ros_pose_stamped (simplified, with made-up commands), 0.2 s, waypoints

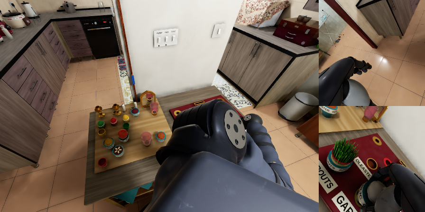R -11 -587 65, 0 0 -100, 94 -34 0, 51, tips 15 13 124, 21 79 125, 4 80 125, -12 73 122, -28 75 110. L 399 340 297, 0 0 -100, -98 -20 0, 96, tips 15 12 123, 21 -106 124, 4 -106 125, -13 -107 122, -28 -104 102. Base. Head -61 47. Camera 88 -70 727, 33 -60 -73, -88 -48 0
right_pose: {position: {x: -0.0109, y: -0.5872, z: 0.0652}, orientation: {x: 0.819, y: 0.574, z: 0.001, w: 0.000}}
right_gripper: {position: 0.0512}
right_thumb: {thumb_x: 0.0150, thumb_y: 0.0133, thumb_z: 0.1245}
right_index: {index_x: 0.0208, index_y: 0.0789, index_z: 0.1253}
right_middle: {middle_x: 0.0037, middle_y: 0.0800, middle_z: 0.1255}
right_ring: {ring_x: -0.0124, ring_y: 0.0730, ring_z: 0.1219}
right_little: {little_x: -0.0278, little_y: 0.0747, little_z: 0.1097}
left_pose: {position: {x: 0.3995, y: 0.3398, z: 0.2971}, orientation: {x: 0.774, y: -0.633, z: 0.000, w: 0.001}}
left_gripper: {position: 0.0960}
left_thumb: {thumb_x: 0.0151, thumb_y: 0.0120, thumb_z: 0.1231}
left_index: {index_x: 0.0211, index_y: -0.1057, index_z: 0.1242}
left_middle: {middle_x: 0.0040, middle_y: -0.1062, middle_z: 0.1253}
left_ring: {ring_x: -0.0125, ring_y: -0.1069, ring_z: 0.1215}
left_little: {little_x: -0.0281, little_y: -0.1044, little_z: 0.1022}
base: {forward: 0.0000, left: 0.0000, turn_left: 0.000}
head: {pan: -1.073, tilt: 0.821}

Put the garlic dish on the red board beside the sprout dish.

right_pose: {position: {x: -0.0109, y: -0.5871, z: 0.0561}, orientation: {x: 0.819, y: 0.574, z: 0.001, w: 0.000}}
right_gripper: {position: 0.0370}
right_thumb: {thumb_x: 0.0155, thumb_y: 0.0302, thumb_z: 0.1222}
right_index: {index_x: 0.0203, index_y: 0.0685, index_z: 0.1241}
right_middle: {middle_x: 0.0041, middle_y: 0.0725, middle_z: 0.1241}
right_ring: {ring_x: -0.0124, ring_y: 0.0728, ring_z: 0.1219}
right_little: {little_x: -0.0278, little_y: 0.0745, little_z: 0.1097}
left_pose: {position: {x: 0.4000, y: 0.3401, z: 0.2973}, orientation: {x: 0.772, y: -0.635, z: 0.000, w: 0.002}}
base: {forward: 0.0000, left: 0.0000, turn_left: 0.001}
